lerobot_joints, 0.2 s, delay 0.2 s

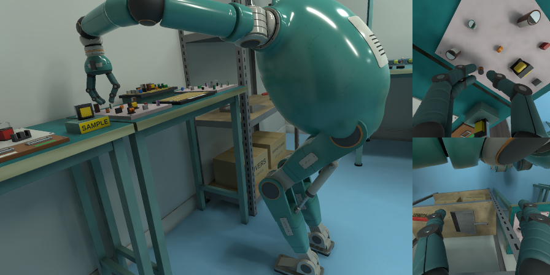R joints 53 110 40 135 -30 113 166, 220 -283 1036, 1 -1 -100, 0 100 -1, 126, tips 0 -75 146, 12 74 147, -12 74 147. L joints 110 99 -81 79 -77 88 -137, 519 527 858, 0 0 -100, -79 -61 0, 17, tips 0 18 145, 12 -16 147, -12 -16 147. Torso joints 330. Base. Camera -321 1001 949, 62 -73 -29, -78 -61 -12
{"right_j1.pos": 52.7, "right_j2.pos": 109.8, "right_j3.pos": 40.5, "right_j4.pos": 135.3, "right_j5.pos": -30.3, "right_j6.pos": 112.7, "right_j7.pos": 166.5, "right_grip.pos": 100, "right_thumb_x.pos": 0.0, "right_thumb_y.pos": -74.9, "right_thumb_z.pos": 145.6, "right_index_x.pos": 11.5, "right_index_y.pos": 73.6, "right_index_z.pos": 146.7, "right_middle_x.pos": -11.5, "right_middle_y.pos": 73.6, "right_middle_z.pos": 146.7, "left_j1.pos": 110.4, "left_j2.pos": 98.8, "left_j3.pos": -81.1, "left_j4.pos": 78.8, "left_j5.pos": -76.6, "left_j6.pos": 88.1, "left_j7.pos": -136.8, "left_grip.pos": 14, "left_thumb_x.pos": 0.0, "left_thumb_y.pos": 18.0, "left_thumb_z.pos": 145.3, "left_index_x.pos": 11.5, "left_index_y.pos": -16.5, "left_index_z.pos": 146.6, "left_middle_x.pos": -11.5, "left_middle_y.pos": -16.5, "left_middle_z.pos": 146.6, "t1.pos": 329.9, "forward.pos": 0.0, "left.pos": 0.0, "turn_left.pos": 0.0}

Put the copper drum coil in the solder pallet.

{"right_j1.pos": 52.7, "right_j2.pos": 109.8, "right_j3.pos": 40.4, "right_j4.pos": 135.3, "right_j5.pos": -30.3, "right_j6.pos": 112.6, "right_j7.pos": 166.4, "right_grip.pos": 100, "right_thumb_x.pos": 0.0, "right_thumb_y.pos": -74.9, "right_thumb_z.pos": 145.6, "right_index_x.pos": 11.5, "right_index_y.pos": 73.6, "right_index_z.pos": 146.8, "right_middle_x.pos": -11.5, "right_middle_y.pos": 73.6, "right_middle_z.pos": 146.8, "left_j1.pos": 109.8, "left_j2.pos": 98.8, "left_j3.pos": -81.3, "left_j4.pos": 79.0, "left_j5.pos": -76.5, "left_j6.pos": 87.3, "left_j7.pos": -136.8, "left_grip.pos": 14, "left_thumb_x.pos": 0.0, "left_thumb_y.pos": 18.2, "left_thumb_z.pos": 145.4, "left_index_x.pos": 11.5, "left_index_y.pos": -16.8, "left_index_z.pos": 146.7, "left_middle_x.pos": -11.5, "left_middle_y.pos": -16.8, "left_middle_z.pos": 146.7, "t1.pos": 329.9, "forward.pos": -0.2, "left.pos": 0.2, "turn_left.pos": 0.0}
